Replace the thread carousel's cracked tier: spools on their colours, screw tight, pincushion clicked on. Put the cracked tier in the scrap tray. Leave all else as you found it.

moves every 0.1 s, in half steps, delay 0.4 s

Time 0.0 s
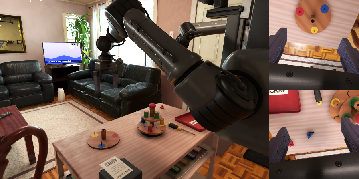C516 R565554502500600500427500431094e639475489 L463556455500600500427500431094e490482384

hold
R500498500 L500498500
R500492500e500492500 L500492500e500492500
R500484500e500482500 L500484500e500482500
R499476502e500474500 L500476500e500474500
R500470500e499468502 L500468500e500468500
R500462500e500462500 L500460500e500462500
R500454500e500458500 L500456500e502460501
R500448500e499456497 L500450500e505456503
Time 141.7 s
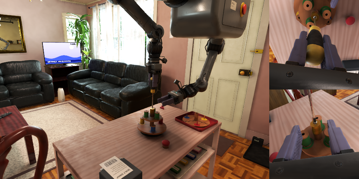C516 R537588493408526470468500595047e632504537 L524560489500600500535500406027e475443461

L501506498502584501500
L501502498500554500500
L501496498500524500500
L500492500500496500500
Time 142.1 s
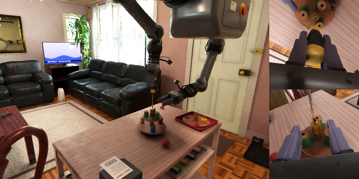C516 R537588493408526470469500595047e632504537 L525560489501600500452500412027e477441461

L500490500500472500500
L497494501500440500500
L500498500500414500500
L498498499500398500500
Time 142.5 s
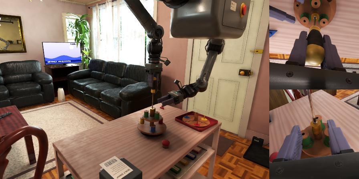C516 R537588493408526470469500595047e632504537 L525560489501600500420501441027e480437462

L498498499500390500500
L497500501500388500500
L500500500500388500500
L498500499501388503500e486528496
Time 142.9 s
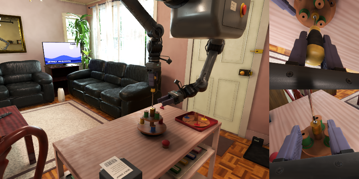C516 R537588493408526470469500595047e632504537 L525559489501600500451501413027e476440461

L499500497499388502500
L501500498500388500500
L501500498502386501500
Re500502500 L501500498502386501500e495518497
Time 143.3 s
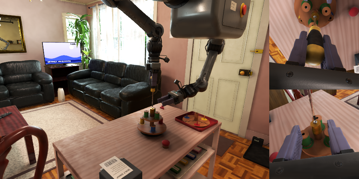C516 R537588493408526470469500595047e632504537 L524559489500600501534501406027e471448459

L501500498500388500500
L500500500500388500500
L502500501500388500500e500512500
L503500499500388500500e500500500
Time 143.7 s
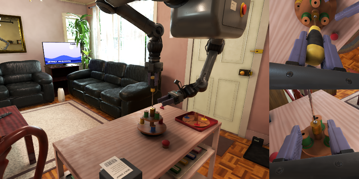C516 R537588493408526470469500595047e631503537 L524559489499600500594501465027e468455458

L503500499500388500500e500504500
L501500498500386500500e500502500
L502498501500386500500e500506500
L502500501500388500500e500498500
